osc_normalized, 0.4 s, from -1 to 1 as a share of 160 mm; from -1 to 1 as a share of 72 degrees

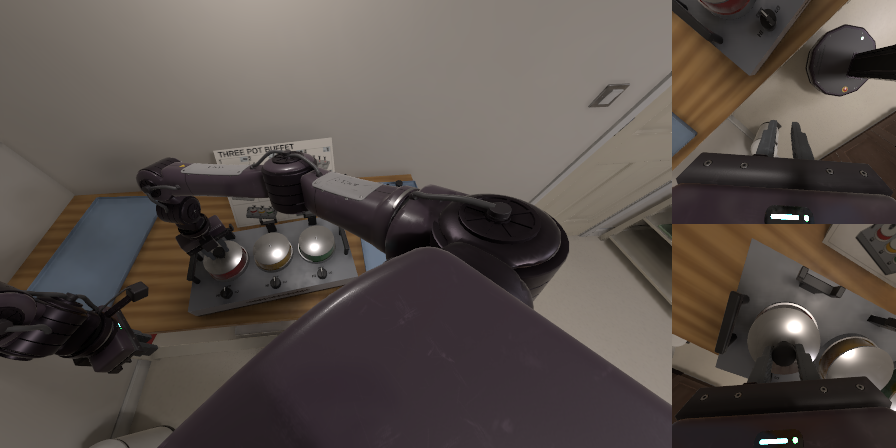R 585 -23 153, 0 0 -100, -6 -100 0, 32. L 438 195 216, 0 0 -100, -100 -7 0, 20. Base. Head -45 55. Camera 107 -49 762, 40 -41 -82, -71 -71 0

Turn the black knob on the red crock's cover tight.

[-0.001, 0.004, 0.007, -0.003, -0.001, -0.001, 0.09, 0.000, 0.000, 0.000, 0.000, 0.000, 0.000, 0.64, 0.000, 0.000, 0.000, 0.000, 0.000]
